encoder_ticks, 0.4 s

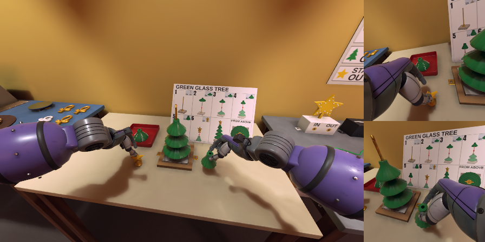R joints 94 46 -67 106 -128 47 -105, 590 -46 99, 1 61 -79, 100 -1 0, 7, tips 14 33 123, 16 67 125, 6 43 67, -10 41 58. L joints 104 66 -78 113 43 -60 87, 587 258 90, 17 -26 -95, -91 -41 -5, 16, tips 15 -25 125, 16 -68 126, 6 -44 74, -10 -40 66. Torso joints 291. Base. Head 8 32. Camera 210 12 475, 84 12 -52, 14 -99 0
3122,2569,1282,3259,593,2587,857,7,14,33,123,16,67,125,6,43,67,-10,41,58,3231,2802,1157,3332,2534,1365,3039,16,15,-25,125,16,-68,126,6,-44,74,-10,-40,66,291,0,0,2048,2138,2406

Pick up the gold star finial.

3250,2498,1328,3269,626,2759,943,0,17,47,119,17,54,121,6,43,64,-10,41,57,3231,2802,1157,3332,2534,1365,3039,16,15,-25,125,15,-69,126,6,-44,74,-10,-40,66,291,0,0,2048,2137,2406
